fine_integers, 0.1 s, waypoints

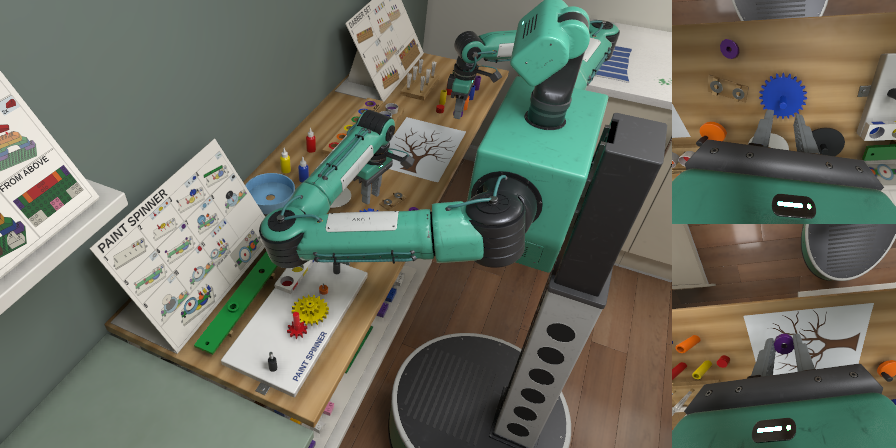R 325 -454 125, 0 0 -100, -9 100 0, 27. L 420 1 102, 2 0 -100, 23 97 0, 31. Base. Camera 1 1052 1050, 33 -66 -68, -90 -44 0
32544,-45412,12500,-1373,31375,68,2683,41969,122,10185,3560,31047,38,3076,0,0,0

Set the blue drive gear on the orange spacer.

32543,-45334,12533,-1371,31379,111,0,41990,-228,9015,3365,31130,-83,3075,5,-101,-1
